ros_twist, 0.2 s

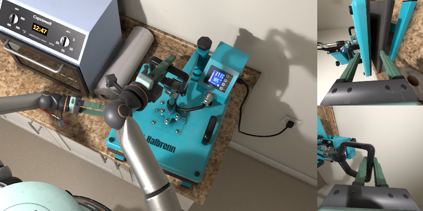R 544 -88 658, 94 -14 -30, 29 -4 96, 18. L 483 143 201, 35 -90 -27, -7 26 -96, 62. Camera 97 -259 1457, 37 16 -92, 44 -90 2

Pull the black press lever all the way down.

right_twist: {linear: {x: -0.182, y: 0.020, z: -0.073}, angular: {x: 0.01, y: -0.02, z: -0.25}}
right_gripper: {position: 0.000}
left_twist: {linear: {x: 0.000, y: 0.000, z: 0.000}, angular: {x: 0.00, y: 0.00, z: 0.00}}
left_gripper: {position: 0.062}
